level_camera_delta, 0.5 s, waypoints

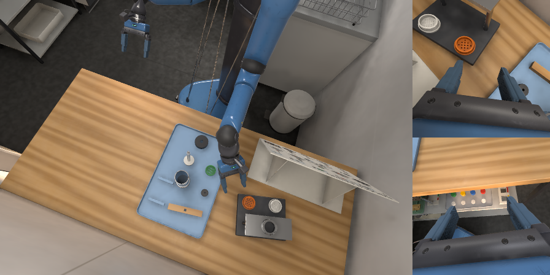R -276 797 675, -19 71 -68, -96 1 27, 94. L 160 838 85, 21 70 -68, -96 0 -29, 68. Base. Camera 1761, 6 95 32, 100 -6 0

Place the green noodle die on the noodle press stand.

R500500500 L417496570492512499500 B500500500
